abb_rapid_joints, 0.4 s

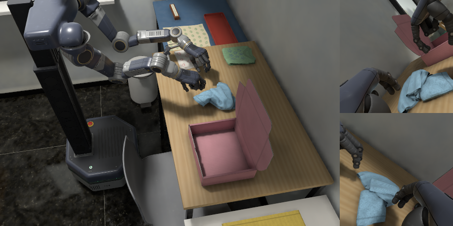R joints -33 37 55 105 -13 -77 -25, 564 -272 974, 23 -4 -97, 96 -14 23, 50, tips 15 15 124, 23 80 126, 6 80 125, -10 40 66, -21 39 60. L joints -25 43 16 54 55 -50 -70, 646 -123 942, 33 -53 -79, -42 67 -62, 52, tips 15 -13 124, 23 -80 126, 6 -81 126, -10 -40 66, -22 -39 60. Torso joints 602. Base. Camera 296 -1223 1996, 10 62 -78, 98 -17 -1
T_ROB_R: MoveAbsJ [-32.7,37.0,55.4,104.8,-13.2,-76.6,-25.1], vmax, fine, tool0;
T_ROB_R: g_MoveTo 50.1;
T_ROB_R: Set_thumb [15.1,14.5,124.4];
T_ROB_R: Set_index [23.5,79.8,125.7];
T_ROB_R: Set_middle [6.4,79.6,125.2];
T_ROB_R: Set_ring [-10.1,40.5,66.1];
T_ROB_R: Set_little [-21.2,39.3,59.6];
T_ROB_L: MoveAbsJ [-24.6,42.6,15.9,54.0,55.0,-50.0,-69.8], vmax, fine, tool0;
T_ROB_L: g_MoveTo 52.3;
T_ROB_L: Set_thumb [15.3,-13.1,124.3];
T_ROB_L: Set_index [23.4,-80.3,125.6];
T_ROB_L: Set_middle [6.0,-80.6,125.6];
T_ROB_L: Set_ring [-9.7,-39.8,66.3];
T_ROB_L: Set_little [-21.6,-38.6,59.7];
Set_torso [601.7];
Set_base [0.0,0.0,0.0];

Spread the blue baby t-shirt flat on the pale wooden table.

T_ROB_R: MoveAbsJ [-25.1,41.1,52.2,95.0,-8.0,-81.3,-36.3], vmax, fine, tool0;
T_ROB_R: g_MoveTo 45.6;
T_ROB_R: Set_thumb [15.1,15.9,124.0];
T_ROB_R: Set_index [23.9,77.8,125.3];
T_ROB_R: Set_middle [6.3,77.4,125.7];
T_ROB_R: Set_little [-21.4,39.0,60.1];
T_ROB_L: MoveAbsJ [-24.6,42.6,15.9,54.0,54.9,-50.1,-69.8], vmax, fine, tool0;
T_ROB_L: g_MoveTo 51.9;
T_ROB_L: Set_thumb [15.4,-13.9,124.4];
T_ROB_L: Set_index [23.6,-79.7,125.7];
T_ROB_L: Set_ring [-9.7,-39.8,66.2];
T_ROB_L: Set_little [-21.3,-39.0,58.9];
Set_base [0.2,0.0,0.0];
